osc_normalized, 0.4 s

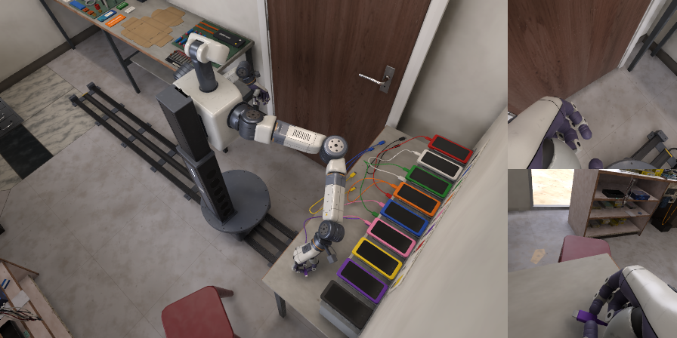R -150 -721 809, -23 -29 -93, -78 63 0, 2, tips 18 34 106, 19 57 108, 7 44 65, -10 41 58, -21 41 52. L 365 63 789, -51 -44 -74, -86 21 47, 14, tips 17 -26 106, 17 -67 108, 7 -43 74, -10 -40 66, -21 -39 60. Base. Camera -436 -925 2104, 31 45 -84, 72 -68 -10

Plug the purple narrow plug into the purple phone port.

[0.038, 0.005, 0.187, 0.000, 0.000, 0.028, 1.00, 0.000, 0.000, 0.000, 0.000, 0.000, 0.000, 0.000, 0.000, 0.000, 0.000, 0.000, 0.000, 0.000, 0.000, 0.000, 0.000, 0.000, 0.000, 0.000, 0.000, 0.000, 0.70, 0.000, 0.000, 0.000, 0.000, 0.000, 0.000, 0.000, 0.000, 0.000, 0.000, 0.000, 0.000, 0.000, 0.000, 0.000, 0.000, 0.000, 0.000]
